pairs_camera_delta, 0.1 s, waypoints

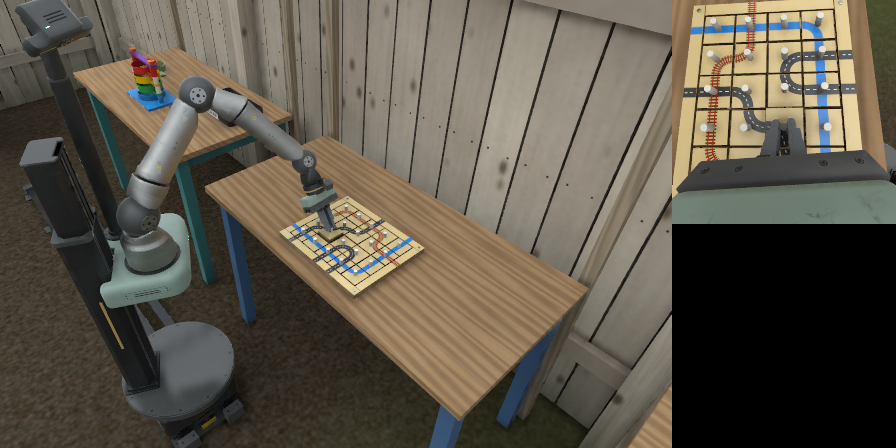R -19 7 1518, 35 89 29, -71 45 -54, 10. Base. Camera 1809, 0 -77 -64

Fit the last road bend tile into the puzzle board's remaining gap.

position x=+0 y=+9 z=+8 grip=-10 | base forward=+0 left=+0 turn_left=+0.0
